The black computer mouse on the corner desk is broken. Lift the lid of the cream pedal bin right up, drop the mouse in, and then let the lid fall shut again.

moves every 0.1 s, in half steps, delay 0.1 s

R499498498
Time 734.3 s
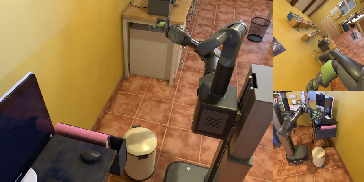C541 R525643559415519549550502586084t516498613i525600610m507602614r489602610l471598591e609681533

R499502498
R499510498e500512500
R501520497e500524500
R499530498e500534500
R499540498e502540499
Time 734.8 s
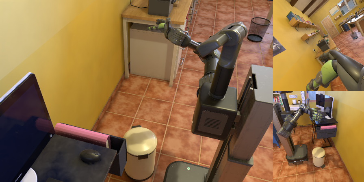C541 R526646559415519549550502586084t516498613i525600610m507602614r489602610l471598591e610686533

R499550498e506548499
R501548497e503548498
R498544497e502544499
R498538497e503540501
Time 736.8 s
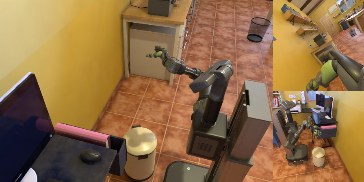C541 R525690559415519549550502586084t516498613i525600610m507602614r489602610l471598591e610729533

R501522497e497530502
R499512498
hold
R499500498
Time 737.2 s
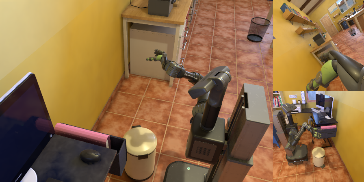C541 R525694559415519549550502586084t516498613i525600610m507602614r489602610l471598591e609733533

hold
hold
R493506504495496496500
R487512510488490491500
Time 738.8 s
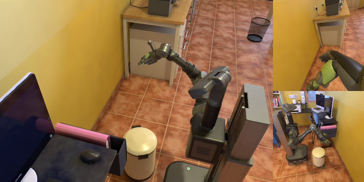C541 R507716572425565488518538591084t516498613i525600610m507602614r489602610l471598591e599723534

R465558528482476481500
R466566529482474481500
R465580530485472483500
R466590529490472487500
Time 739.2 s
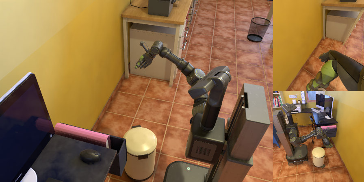C541 R500731578439571465506548587084t516498613i525600610m507602614r489602610l471598591e590718534

R470600527494472494500
R476604526499472503500
R484608521503476512500
R490610515505478520500
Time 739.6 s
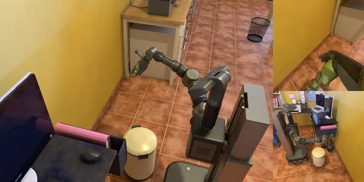C541 R495753583447570452489550586084t516498613i525600610m507602614r489602610l471598591e585722534

R496610509506480526500
R503610505506484529500
R508610502504488526500
R512610497503492521500
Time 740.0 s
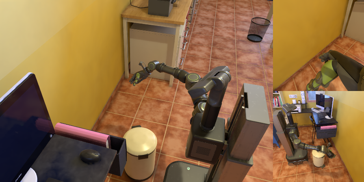C541 R494776584441561447469543585084t516498613i525600610m507602614r489602610l471598591e590730536

R515610494
R520608490500500504500
R522608487e496534498
R523608484
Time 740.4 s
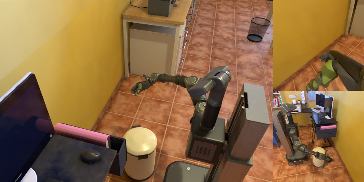C541 R498798583439558446465541584084t516498613i525600610m507602614r489602610l471598591e590737535

R524606478
R525604476
R527604475
R526604473
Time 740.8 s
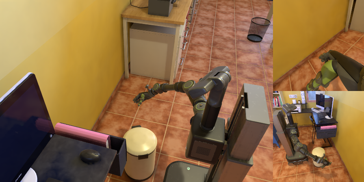C541 R503821579438558446465541584084t516498613i525600610m507602614r489602610l471598591e588744534

R525602471
R524602467
R522596466
R516586467
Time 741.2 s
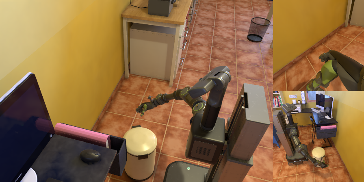C541 R508842572438558446465541584084t516498613i525600610m507602614r489602610l471598591e584756530

R511568472
R507548480
R503524489
hold
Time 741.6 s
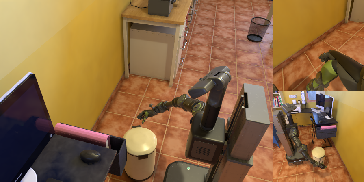C541 R510854568438558447465541584084t516498613i525600610m507602614r489602610l471598591e581765525

R502498499
hold
hold
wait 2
R497494499
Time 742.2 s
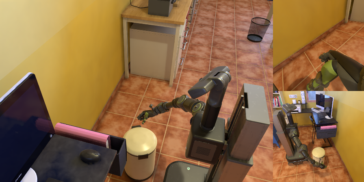C541 R510854568438558447465541584084t516498613i525600610m507602614r489602610l471598591e581765525

hold
hold
hold
R489506478
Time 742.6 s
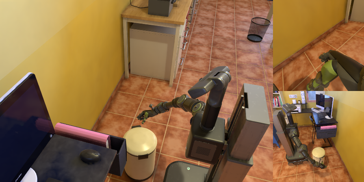C541 R510853568438558447465541584084t516498613i525600610m507602614r489602610l471598591e581765526

R477514458
R472514449
R472510454
R475502461
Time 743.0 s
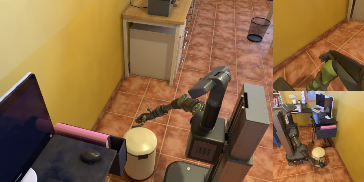C541 R504856559438558447465541584084t516498613i525600610m507602614r489602610l471598591e582765526

R477492469
R487476482
R499462494
R502446499501498502500
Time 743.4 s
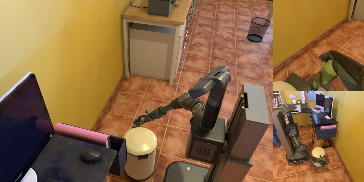C541 R502853555438558447466541585084t516499613i525600610m507602614r489602610l471598591e584761528

R499432498502494503500
R494426494504484507500
R489426490508474514500e528472511
R486426485510468517500t501499500
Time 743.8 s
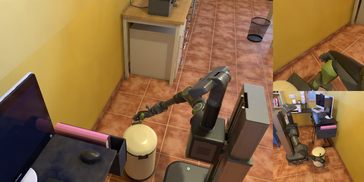C541 R500838554441557443454535582084t515499613i525600610m507602614r489602610l471598591e590752532

R488426479510468517500
R486424473511466519500t501498500
R488426468511466519500t502498500
R487428463511466519500
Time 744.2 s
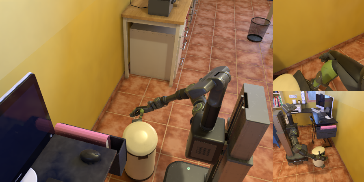C541 R498823549449555434432521570084t515498614i525600610m507602614r489602610l471598591e595747534

R487430459510466517500
R485432451510466517500t502500499
R486436445513468518500
R490438443513466518500
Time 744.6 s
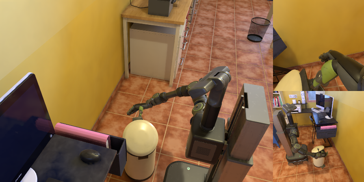C541 R495809539459555427415506553084t517499613i525600610m507602614r489602610l471598591e597743535

R494438443511466519500
R497440441510466517500
R498442438510468517500
R502444436510468517500t500499500
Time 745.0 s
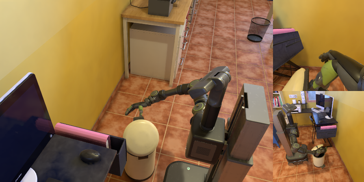C541 R495797527470557423405491531084t517498613i525600610m507602614r489602610l471598591e598740535

R503446435511466519500
R507448433513466518500
R509452429513466518500
R511458428510468517500
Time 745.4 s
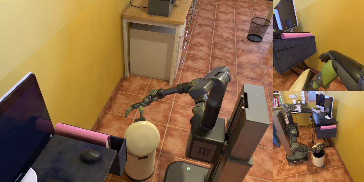C541 R496786513481561423403476505084t516498613i525600610m507602614r489602610l471598591e599738535

R512462426510466517500t501499501
R512464426510466517500
R513468425513466518500
R513472425513468518500
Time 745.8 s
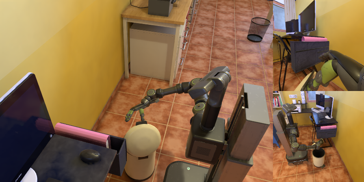C541 R499779497492565425409465479084t516497613i525600610m507602614r489602610l471598591e598738535

R515474424510468517500
R515478428509470515500t501501500
R516482432509472515500
R515488435508476514500
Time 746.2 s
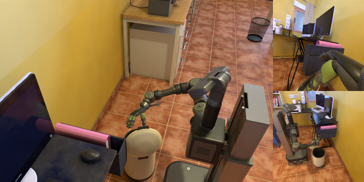C541 R503774482500570429421457457084t517497613i525600610m507602614r489602610l471598591e595738535

R516492437506480510500e490510499
R512494446t500501500e495510499
R509498460501496502500
R506498478
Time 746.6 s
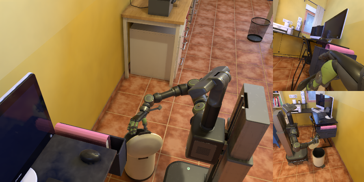C541 R506773472503573431427454449084t517498613i525600610m507602614r489602610l471598591e594740535

R502500492t499500500
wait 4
R499500498
hold
hold
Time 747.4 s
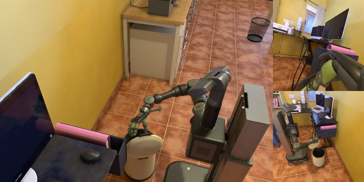C541 R506774471503573431427454449084t516498613i525600610m507602614r489602610l471598591e594740535

R502500499
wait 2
R497472499507498503500
R496444500511496507500
R493416497516492511500
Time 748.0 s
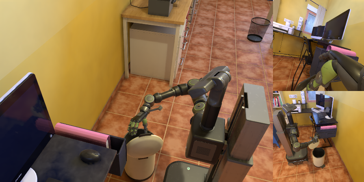C541 R505768471502575434429455446084t516498613i525600610m507602614r489602610l471598591e594739535

R489400493521490516500
R480392486526486520500
R473392479529484522500
R464400468529486522500e423486492
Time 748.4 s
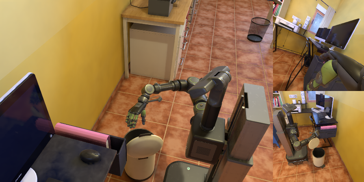C541 R502747469497586449441457432084t516498613i525600610m507602614r489602610l471598591e587735535

R458406457529486522500e410482486
R450416448529486522500e400472473
R443426439529486522500e395458460
R437438430529484522500e397454447
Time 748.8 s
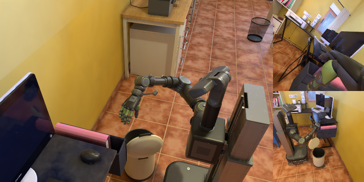C541 R491730459487594467455465418084t516498613i525600610m507602614r489602610l471598591e566729530

R434450425530484524500e404452436
R432464422530486524500e415452427
R428472417530486524500e422450416
R427484416530486524500e431454408
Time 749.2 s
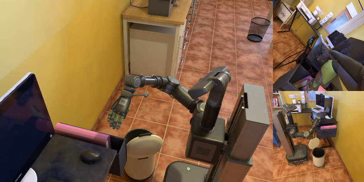C541 R476721444475596486469479407084t516498613i525600610m507602614r489602610l471598591e547719514

R428490415530484524500e441460400
R431498420527486521500
R435504427523488519500
R446506441513492513500
